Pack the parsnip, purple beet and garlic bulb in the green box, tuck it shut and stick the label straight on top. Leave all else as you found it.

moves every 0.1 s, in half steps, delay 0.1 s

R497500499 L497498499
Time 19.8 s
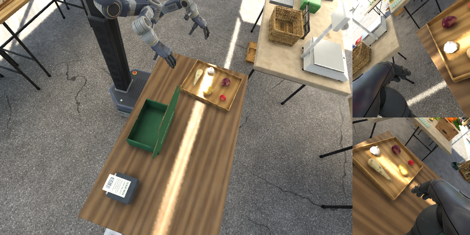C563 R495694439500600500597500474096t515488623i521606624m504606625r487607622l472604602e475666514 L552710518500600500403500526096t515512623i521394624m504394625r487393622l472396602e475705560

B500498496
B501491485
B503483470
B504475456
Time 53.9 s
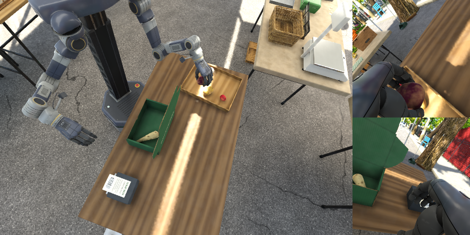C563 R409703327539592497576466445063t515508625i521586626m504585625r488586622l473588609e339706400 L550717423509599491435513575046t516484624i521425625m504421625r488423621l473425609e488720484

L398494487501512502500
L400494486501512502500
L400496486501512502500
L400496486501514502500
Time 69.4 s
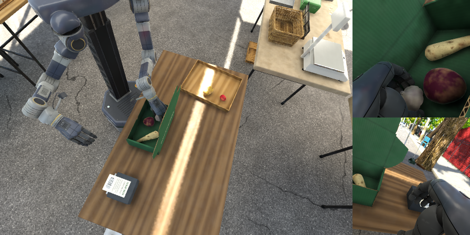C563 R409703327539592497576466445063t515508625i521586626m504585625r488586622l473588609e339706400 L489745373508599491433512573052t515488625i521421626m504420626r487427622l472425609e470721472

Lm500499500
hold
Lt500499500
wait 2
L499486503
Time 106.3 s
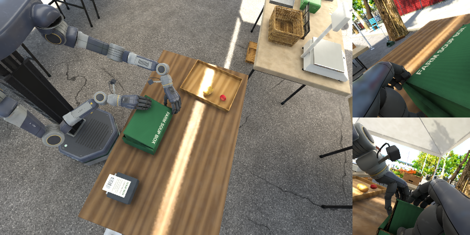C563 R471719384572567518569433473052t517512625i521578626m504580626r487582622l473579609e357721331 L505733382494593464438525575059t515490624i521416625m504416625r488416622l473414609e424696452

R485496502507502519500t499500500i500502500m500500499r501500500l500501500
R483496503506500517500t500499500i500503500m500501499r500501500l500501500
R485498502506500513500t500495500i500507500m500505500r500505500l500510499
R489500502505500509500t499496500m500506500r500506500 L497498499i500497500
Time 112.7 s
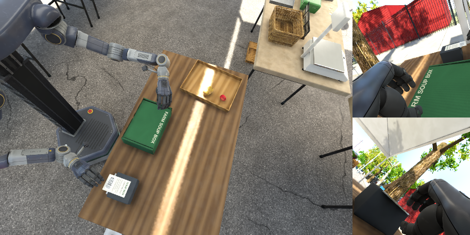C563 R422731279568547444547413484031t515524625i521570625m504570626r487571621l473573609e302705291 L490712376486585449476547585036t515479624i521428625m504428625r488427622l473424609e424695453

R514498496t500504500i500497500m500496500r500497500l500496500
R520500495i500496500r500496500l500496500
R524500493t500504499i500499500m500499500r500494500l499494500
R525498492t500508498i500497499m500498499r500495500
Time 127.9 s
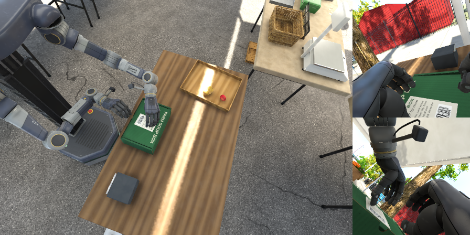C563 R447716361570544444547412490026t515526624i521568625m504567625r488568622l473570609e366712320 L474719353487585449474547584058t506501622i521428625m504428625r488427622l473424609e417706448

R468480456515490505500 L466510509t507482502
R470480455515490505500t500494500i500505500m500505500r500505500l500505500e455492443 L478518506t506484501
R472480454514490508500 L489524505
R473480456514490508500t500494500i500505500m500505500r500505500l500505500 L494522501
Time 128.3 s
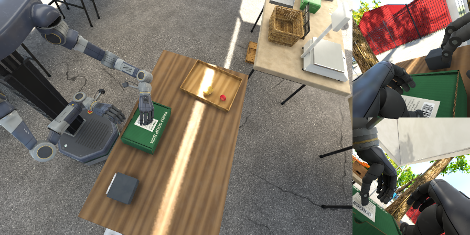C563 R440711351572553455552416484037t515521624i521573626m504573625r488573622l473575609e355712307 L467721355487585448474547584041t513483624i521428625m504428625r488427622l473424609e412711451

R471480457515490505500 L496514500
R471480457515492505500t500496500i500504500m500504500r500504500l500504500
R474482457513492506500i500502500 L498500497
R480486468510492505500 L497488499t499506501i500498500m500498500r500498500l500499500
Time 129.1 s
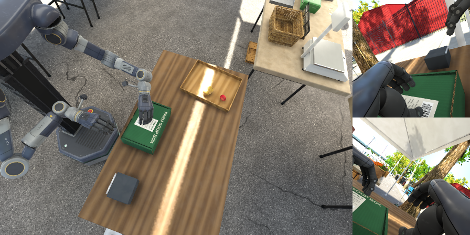C563 R431706338572564473560423478050t515514624i521579626m504579626r488580622l473582609e338706291 L466719357487585449474547584042t515482624i521426625m504425625r488425622l473423609e412710453

L511464568i500496500
L511462568t500505500i500494500m500494500r500494500l500495500
L512462570m500496500
L512464570t501506500i500494500m500495500r500494500l500497500
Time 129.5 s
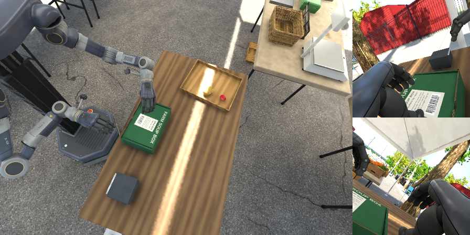C563 R431706338572564473560423478050t515514624i521579626m504579626r488580622l473582609e338705291 L470710372487585448474547584051t514486624i521420625m504420625r488419622l473417610e412708459

L512464570l500497500e507480531
L512468561r500498500l500497500e508480528
L508476547t500501500m500499500e505484520
L503484528
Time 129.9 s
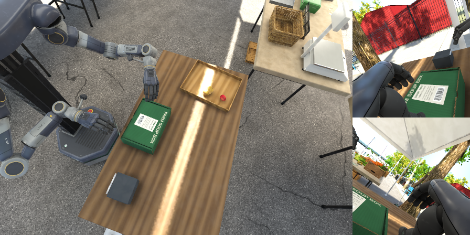C563 R431706338572564473560423478050t515514624i521579626m504579626r488580622l473582609e338706291 L473703387487585448474547584062t515492624i521414625m504415625r488414622l472412609e413705466

hold
hold
hold
L497498499
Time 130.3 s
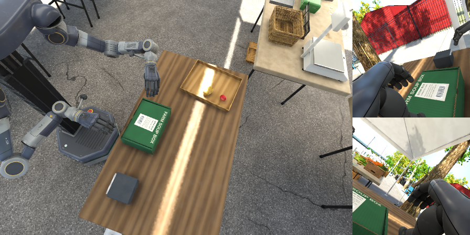C563 R431706338572564473560423478050t515514624i521579626m504579626r488580622l473582609e338705291 L474701390487585449474547584062t515492624i521414625m504415625r488414622l472412609e413704467

hold
R496498500
hold
hold
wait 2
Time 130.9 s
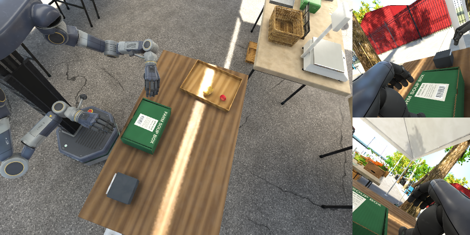C563 R431706338572564473560423478050t515514624i521579626m504579626r488580622l473582609e337705291 L474701390487585449474547584062t515492624i521414625m504415625r488414622l472412609e413704467

hold
hold
hold
hold
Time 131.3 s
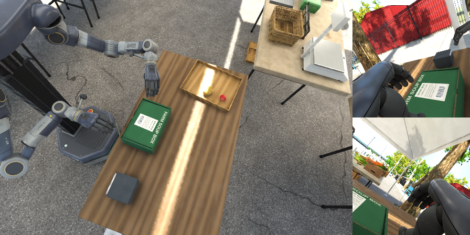C563 R431706338572564473560423478050t515514624i521579626m504579626r488580622l473582609e337705291 L474701390487585449474547584062t515492624i521414625m504415625r488414622l472412609e413704467

hold
hold
hold
hold
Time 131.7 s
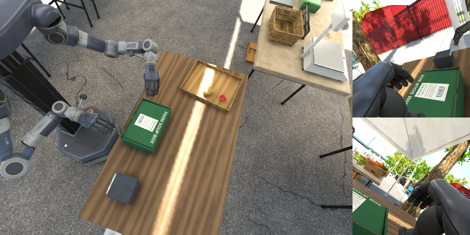C563 R431706338572564473560423478050t515514624i521579626m504579626r488580622l473582609e337705291 L474701390487585449474547584062t515492624i521414625m504415625r488414622l472412609e413704467

done
